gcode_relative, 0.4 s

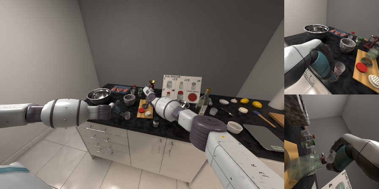R 996 283 1062, 90 -1 -44, 28 77 58, 46, tips 21 24 153, 30 90 155, 6 91 155. L 640 425 1019, 54 -30 -79, -49 -87 -1, 84, tips 21 -6 153, 30 -110 155, 5 -111 155. Base. Camera 135 33 1555, 80 31 -51, 37 -93 0

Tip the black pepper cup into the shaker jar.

T1 G91 G1 X3.6 Y-9.0 Z3.9 A14.2 B3.9 C-2.9 S42.6
T2 G91 G1 X0.0 Y0.0 Z0.0 A0.0 B0.0 C0.0 S84.0
